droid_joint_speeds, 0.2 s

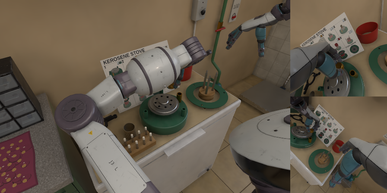R joints 37 104 31 111 110 -76 9, 595 -438 323, -1 0 -100, 94 34 -1, 119, tips 21 -14 152, 30 130 154, 6 130 155. L joints 139 18 -81 107 67 -101 90, 704 -117 189, 1 0 -100, -99 -10 -1, 27, tips 22 -34 153, 34 -80 155, 9 -82 155. Torso joints 272. Camera 143 308 720, 68 -33 -66, -48 -88 -5

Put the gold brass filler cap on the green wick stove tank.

[-0.02, 0.01, 0.00, 0.00, 0.00, 0.02, 0.00, 0.00, 0.000, 0.000, 0.000, 0.000, 0.000, 0.000, 0.000, 0.000, 0.000, 0.06, -0.19, -0.19, 0.06, 0.05, 0.02, 0.38, 0.90, 0.000, 0.000, 0.000, 0.000, 0.000, 0.000, 0.000, 0.000, 0.000, 0.002]
